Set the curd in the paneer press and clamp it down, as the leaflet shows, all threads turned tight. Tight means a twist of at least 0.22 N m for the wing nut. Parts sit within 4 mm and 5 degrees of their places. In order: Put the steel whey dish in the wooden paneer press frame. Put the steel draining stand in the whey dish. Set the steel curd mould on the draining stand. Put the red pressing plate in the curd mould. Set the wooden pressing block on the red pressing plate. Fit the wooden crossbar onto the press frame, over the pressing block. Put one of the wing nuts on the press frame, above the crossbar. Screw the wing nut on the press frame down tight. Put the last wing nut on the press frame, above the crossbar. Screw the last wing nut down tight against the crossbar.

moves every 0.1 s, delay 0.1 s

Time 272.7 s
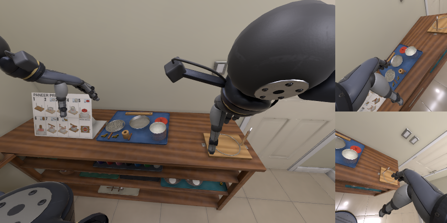C536 R532556303500600500542500591096t515488623i521606624m504606625r487607622l472604602e599510258 L423556336500600500458500409096t515512623i521394624m504394625r487393622l472396602e371540254 E525535

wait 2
R498501499499500501500
R494504497498501504500e499499500
R490506496496502506500e498498500
R486507494494502508500e497498501
R482509492492503511500e496497501
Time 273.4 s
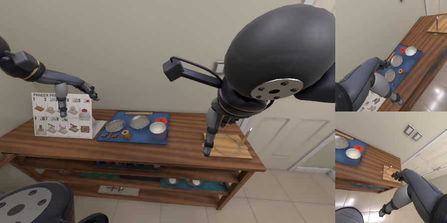C536 R528558302493600495543507590096t515488623i521606624m504606625r487607622l472604602e599509258 L423556336500600500458500409096t515512623i521394624m504394625r487393622l472396602e371540254 E525535

R478510490491505513500e495496500
R475509489489507515500e495496501
R471508487487509518500e494496501
R467507486486511520500e494496501
R465504486484513521500e493496501
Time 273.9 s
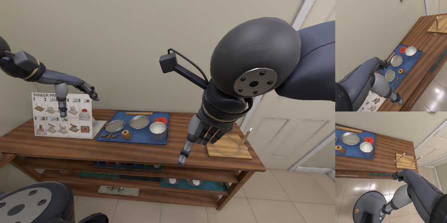C536 R513562295463591478548538579096t515488623i521606624m504606625r487607622l472604602e596507258 L423556336500600500458500409096t515512623i521394624m504394625r487393622l472396602e371540254 E525535

R462500487482517522500e492495501
R460496489480520524500e491494501
R459492492478523525500e491494501
R459486498477527525500e490494501
R459482505475530525500e489495501
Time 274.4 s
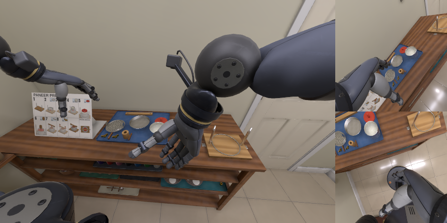C536 R490559289420554474543582539096t515488623i521606624m504606625r487607622l472604602e591504259 L423556336500600500458500409096t515512623i521394624m504394625r487393622l472396602e371540254 E525535

R461478513473533525500e489495501
R464474521471536526500e489495502
R467469531470539528500e490496503
R471463539468541531500e491500505
R477457545466541534500e493503507
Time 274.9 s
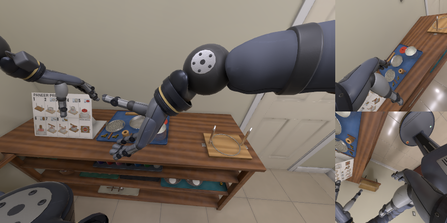C536 R468543302403504522498596472096t515488623i521606624m504606625r487607622l472604602e584501260 L423556336500600500458500409096t515512623i521394624m504394625r487393622l472396602e372540254 E525535

R485456547465540535500
R494458548464538536500
R503463547463536537500
R512471546462535537500
R519482544461534536500
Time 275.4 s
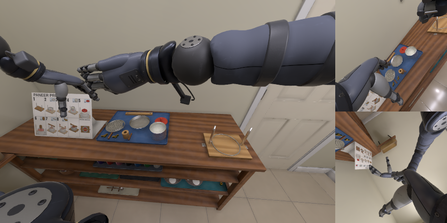C536 R466521331449492586418535454096t515488623i521606624m504606625r487607622l472604602e580504265 L423556336500600500458500409096t515512623i521394624m504394625r487393622l472396602e372540254 E525535

R523493540461532535500
R525503534462531534500
R527511527463531532500
R527518520464530529500
R525523512465528526500
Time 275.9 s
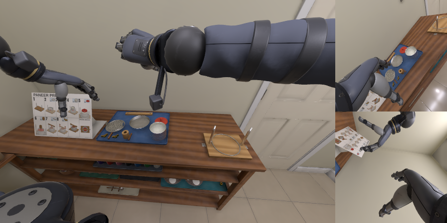C536 R481523350496544590409461515096t515488623i521606624m504606625r487607622l472604602e579510271 L423556336500600500458500409096t515512623i521394624m504394625r487393622l472396602e371540254 E525535

R522525505467527524500
R520527500469526521500
R518528495471524517500
R516527491474522514500
R514526487476521511500
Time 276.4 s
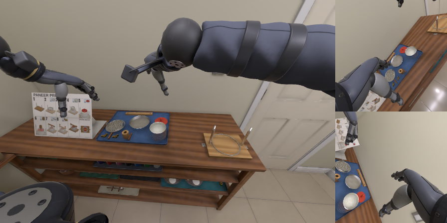C536 R493540349504588548451460578096t515488623i521606624m504606625r487607622l472604602e577514275 L423556336500600500458500409096t515512623i521394624m504394625r487393622l472396602e371540254 E525535

R512524486478518508500e497508506
R510521485481515505500e497508506
R509518486483513503500
R508515487486511502500
R506511489489508502500
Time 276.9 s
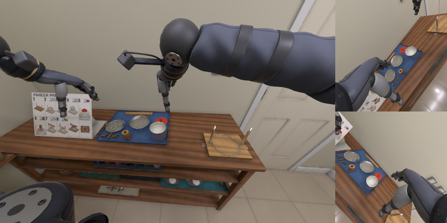C536 R499552340501599511482489598096t515488623i521606624m504606625r487607622l472604602e576518277 L423556336500600500458500409096t515512623i521394624m504394625r487393622l472396602e371540254 E525535

R504508492492506501500
R503505495495504500500
R501502497
R500500499499500500500
hold
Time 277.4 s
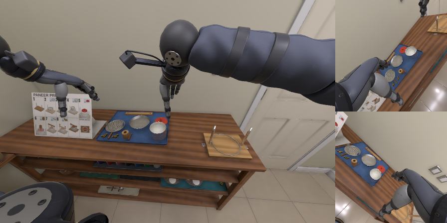C536 R500556336500600500490500600096t515488623i521606624m504606625r487607622l472604602e576519278 L423556336500600500458500409096t515512623i521394624m504394625r487393622l472396602e372540254 E525535

hold
hold
B500500503
B500500509
B500500516
B500500522
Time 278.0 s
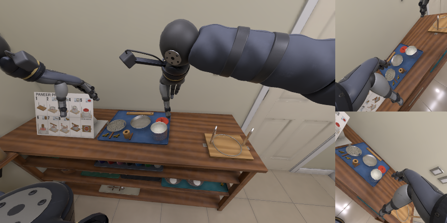C536 R500556336500600500490500600096t515488623i521606624m504606625r487607622l472604602e576519278 L423556336500600500458500409096t515512623i521394624m504394625r487393622l472396602e371540255 E525535

L499500499 B500500528
B500500534
B500500539
R499500500 B500500544
B500500550
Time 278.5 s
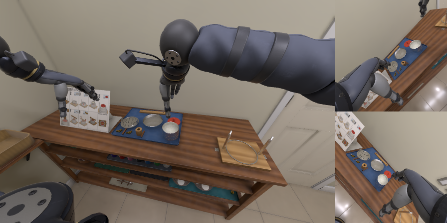C536 R500556336500600500490500600096t515488623i521606624m504606625r487607622l472604602e577519277 L423556335500600500458500409096t515512623i521394624m504394625r487393622l472396602e372540256 E525535

L499500499 B500500555
B500500560
B500500564
B500500567
B500500571
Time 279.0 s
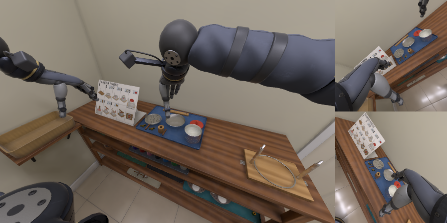C536 R500556336500600500490500600096t515488623i521606624m504606625r487607622l472604602e577519276 L423556335500600500458500409096t515512623i521394624m504394625r487393622l472396602e372540257 E525535

B500500574
L499499499 B500500577
R499499499 B500500579
B500500582
B500500583
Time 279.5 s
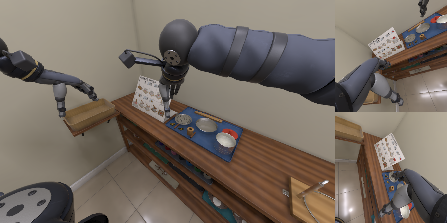C536 R500556336500600500490500600096t515488623i521606624m504606625r487607622l472604602e577519276 L423556335500600500458500409096t515512623i521394624m504394625r487393622l472396602e373540257 E525535

B500500584
B500500584
B500500584
B500500584
B500500583
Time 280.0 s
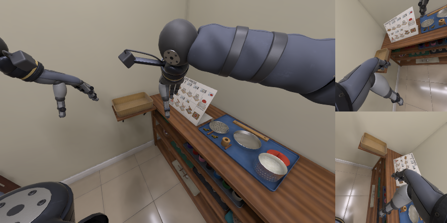C536 R500556336500600500490500600096t515488623i521606624m504606625r487607622l472604602e577519276 L423556335500600500458500409096t515512623i521394624m504394625r487393622l472396602e373540257 E525535

B500500582
B500500580
B500500577
B500500574
B500500571
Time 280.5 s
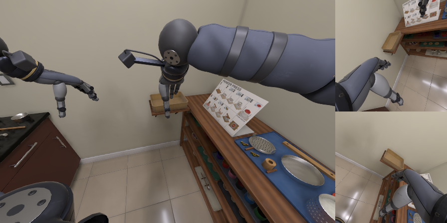C536 R500556336500600500490500600096t515488623i521606624m504606625r487607622l472604602e577519276 L423556335500600500458500409096t515512623i521394624m504394625r487393622l472396602e373540257 E525535

L501500500 B500500568
B500500564
R501500500 B500500559
B500500554
B500500549
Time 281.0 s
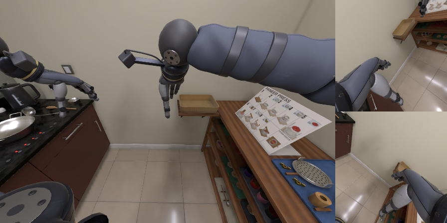C536 R500556336500600500490500600096t515488623i521606624m504606625r487607622l472604602e577519277 L423556335500600500458500409096t515512623i521394624m504394625r487393622l472396602e372540256 E525535

B500500544
R501500499 B500500539
L501500500 B500500533
R501500500 B500500527
L502499500 B500500521
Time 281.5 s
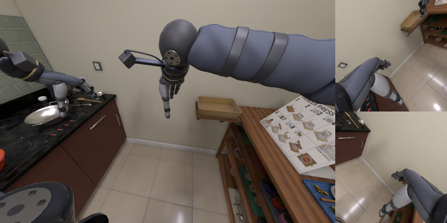C536 R500556336500600500490500600096t515488623i521606624m504606625r487607622l472604602e576519277 L423556335500600500458500409096t515512623i521394624m504394625r487393622l472396602e372540255 E525535

R502500500 B500500515
L501500501 B500500509
B502500503
L501500500 B509500500
B522500499
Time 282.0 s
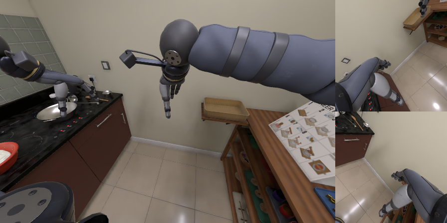C536 R500556336500600500490500600096t515488623i521606624m504606625r487607622l472604602e576519278 L423556336500600500458500409096t515512623i521394624m504394625r487393622l472396602e372540254 E525535

B536500500
B548500500
B555500499
B559500499
B559500500
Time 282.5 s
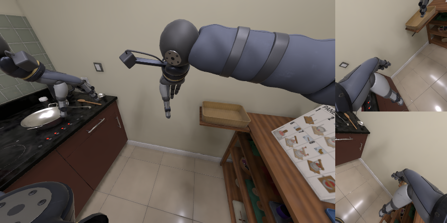C536 R500556336500600500490500600096t515488623i521606624m504606625r487607622l472604602e574519275 L423556336500600500458500409096t515512623i521394624m504394625r487393622l472396602e370540250 E525535

B556500500
B549500500
B539500500
B527500500
B513500500
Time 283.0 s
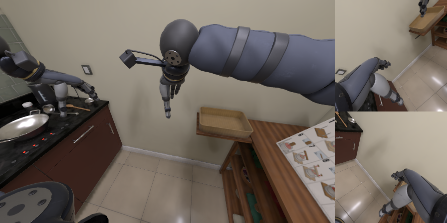C536 R500556336500600499490501600096t515488623i521606624m504606625r487607622l472604602e575519275 L423556335500600499458499409096t515512623i521394624m504394625r487393622l472396602e370540251 E525535

B503500497
B499500490
B499500479
B500500469
R504501503 B501500460
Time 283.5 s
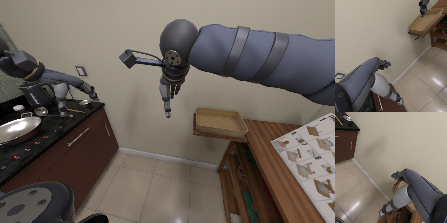C536 R500555336500600500490500600096t515488623i521606624m504606625r487607622l472604602e576519280 L423556336500600500458500409096t515512623i521394624m504394625r487393622l472396602e372540253 E525535

L503500502 B500500452
B500500445
B500500439
R501500499 L501499499 B500500433
B500500428
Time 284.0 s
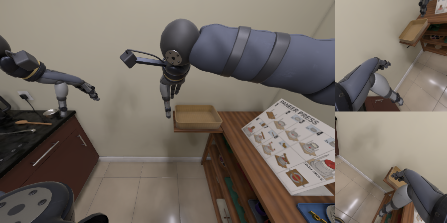C536 R500555336500600500490500600096t515488623i521606624m504606625r487607622l472604602e575519281 L423556336500600500458500409096t515512623i521394624m504394625r487393622l472396602e371540251 E525535

R502500501500501500500 B500500424
B500500422
B500500420
B500500420
R500500499 B500500421
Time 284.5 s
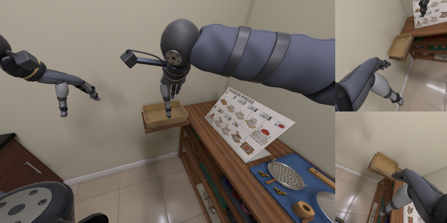C536 R501556336500600500491500600096t515488623i521606624m504606625r487607622l472604602e574519281 L424556336500600500458500409096t515512623i521394624m504394625r487393622l472396602e370540250 E525535

B500500424
B500500427
B500500432
B500500437
B500500444
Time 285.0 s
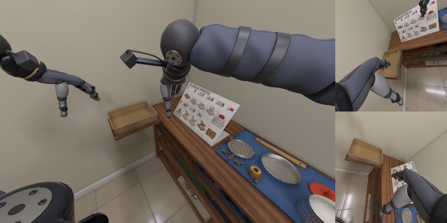C536 R501556336500600500491500600096t515488623i521606624m504606625r487607622l472604602e575519280 L424556336500600500458500409096t515512623i521394624m504394625r487393622l472396602e370540251 E525535

R499500500 B500500452
B500500460
L499500499 B500500469
R499500499 B500500478
R499500499500499500500 L499500499 B500500488
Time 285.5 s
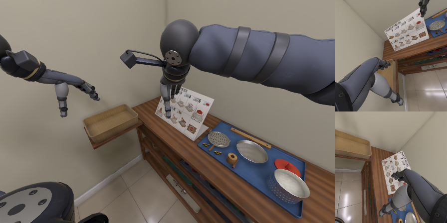C536 R500556336500600500491500600096t515488623i521606624m504606625r487607622l472604602e575519279 L423556336500600500458500409096t515512623i521394624m504394625r487393622l472396602e371540253 E525535

R498499500 L498500499
hold
hold
hold
R501500499
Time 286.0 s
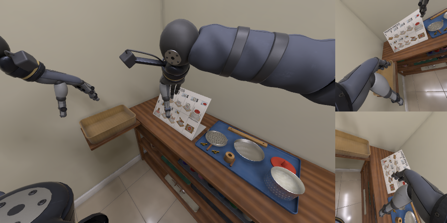C536 R500556336500600500490500600096t515488623i521606624m504606625r487607622l472604602e576519278 L423556336500600500458500409096t515512623i521394624m504394625r487393622l472396602e372540254 E525535

hold
hold
R500500500
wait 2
R505503500t500506501i500494501m500493500r500493500l500495503
R511507499501501500500t500512501i500488501m500488500r500488500l500491505
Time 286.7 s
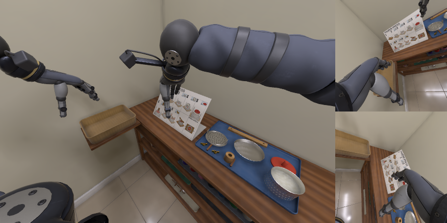C536 R500556336500600500490500600096t515488623i521605624m504606625r487607622l472604602e576519278 L423556336500600500458500409096t515512623i521394624m504394625r487393622l472396602e372540254 E525535

R519513500t500512501i500487501m500488500r500488500l500491504
R526518500501502500500t500513500i500488500m500488500r500488500l501490504
R534523500502503500500t500512500i500489500m500488500r500488500l501492503
R540526500503503500500t500512500i500489500m500488500r500488500l500487502
R542528499504503500500t500512500i500489500m500488500r500488500l500486501e537514486
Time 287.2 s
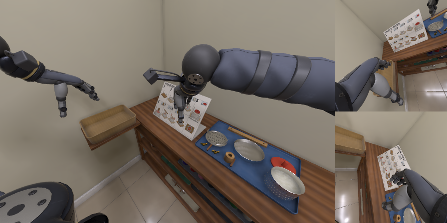C536 R514565336500600503494497600063t515508624i521585626m504586625r488586622l473590609e587523276 L423556336500600500458500409096t515512623i521394624m504394625r487393622l472396602e372540254 E525535

R543529499504504501500t500511500i500488500m500488500r500488500l500489500e535514484
R542529499503505500500t500510500i500488500m500488500r500488500l500490499
R542529499503505500500t500509500i500494500m500490500r500493500l500495500
R542529500504504500500t500507500i500494500m500495500r500495500l500496500
R542529500504504500500t500503500m500497500r500497500l500497500
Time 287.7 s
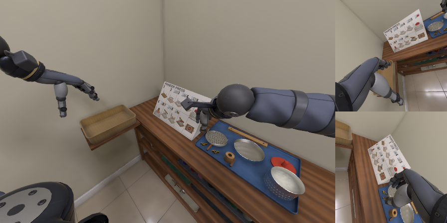C536 R537581336500599510502490599031t515523625i521570626m504569625r488570622l472573609e606533268 L423556336500600500458500409096t515512623i521394624m504394625r487393622l472396602e372540254 E525535

R542529500504505500500e526519479
R543529500505506499500t501509498i500494499m500496499e524518478
R542529499505505499500t500502500i500500499m500499500e522520478
R541529499504505499500i500501500e521520477
R542529500504505499500
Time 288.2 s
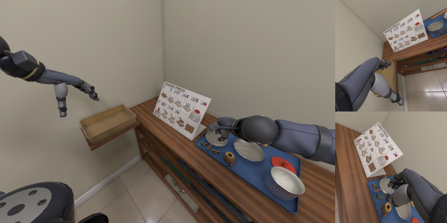C536 R561598337502598519511481598021t516529624i521565625m504566625r488568622l472570609e621544256 L423556336500600500458500409096t515512623i521394624m504394625r487393622l472396602e371540254 E525535

R542529500504505499500m500501500
R542529500504505500500
R542530500504505500500
R542530500504504499500e510517479
R542529500504504499500e509514481
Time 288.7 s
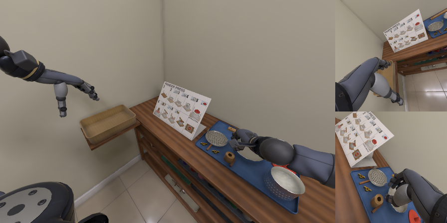C536 R584614337505597525520474595025t515527624i521567625m504567625r488568622l472570609e629556243 L423555336500600500458500409096t515512623i521394624m504394625r487393622l472396602e371540254 E525535

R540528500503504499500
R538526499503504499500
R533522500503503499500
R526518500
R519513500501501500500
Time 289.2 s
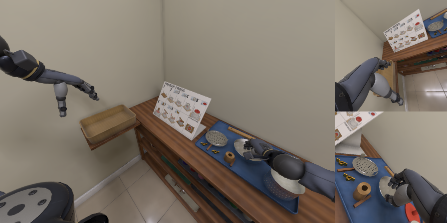C536 R604628337508595530525469592025t515527624i521567625m504567625r488568622l472570609e633564234 L423555336500600500458500409096t515512623i521394624m504394625r487393622l472396602e371540254 E525535

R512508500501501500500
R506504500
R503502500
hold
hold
